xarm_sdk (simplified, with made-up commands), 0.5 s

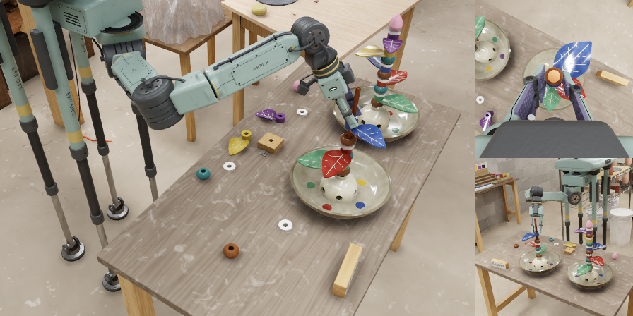R 863 115 268, 45 23 -87, 46 -89 0, 30. Base. Camera 1155 -851 998, -40 63 -67, 84 55 0
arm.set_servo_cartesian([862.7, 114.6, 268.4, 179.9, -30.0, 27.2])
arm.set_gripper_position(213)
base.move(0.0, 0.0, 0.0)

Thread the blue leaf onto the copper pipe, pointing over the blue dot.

arm.set_servo_cartesian([862.2, 114.6, 238.9, 180.3, -30.0, 26.7])
arm.set_gripper_position(153)
base.move(-0.1, 0.0, 0.0)
